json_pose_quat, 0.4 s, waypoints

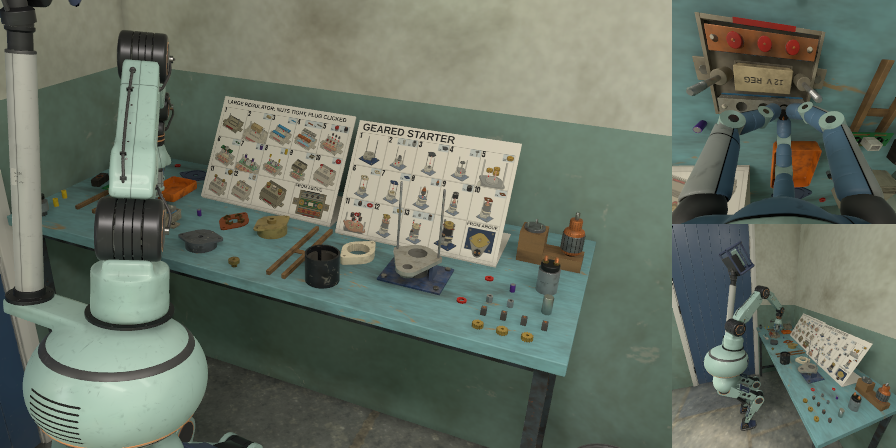R 404 339 54, -10 9 -99, 40 92 5, 8, tips 0 -13 146, 10 6 146, -10 6 147. Base. Camera -873 -811 783, 81 38 -44, 43 -90 1
{"arm": {"position": [0.404, 0.339, 0.054], "rotation": [0.057, -0.200, -0.977, -0.037], "gripper": 0.008, "thumb": [0.000, -0.013, 0.146], "index": [0.010, 0.006, 0.146], "middle": [-0.010, 0.006, 0.147]}, "base": [0.000, 0.000, 0.000]}

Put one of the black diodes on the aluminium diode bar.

{"arm": {"position": [0.403, 0.341, 0.054], "rotation": [0.025, -0.201, -0.979, -0.014], "gripper": 0.000, "thumb": [0.000, -0.005, 0.143], "index": [0.001, 0.000, 0.141], "middle": [0.000, -0.001, 0.141]}, "base": [0.000, 0.000, 0.001]}
